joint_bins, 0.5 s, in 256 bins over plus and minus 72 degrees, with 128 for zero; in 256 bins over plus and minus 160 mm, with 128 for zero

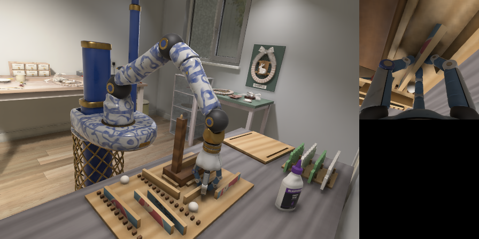R joints -13 48 -13 89 13 45 -6, 581 34 833, 0 -1 -100, 100 1 0, 23, tips 0 -19 146, 17 10 146, -17 10 146. Torso joints 531. Base. Camera 908 -501 1277, -64 71 -31, 71 69 11

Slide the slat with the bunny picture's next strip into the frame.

128 128 128 128 128 128 128 3 128 134 125 120 123 124 136 124 124 128 128 128 128
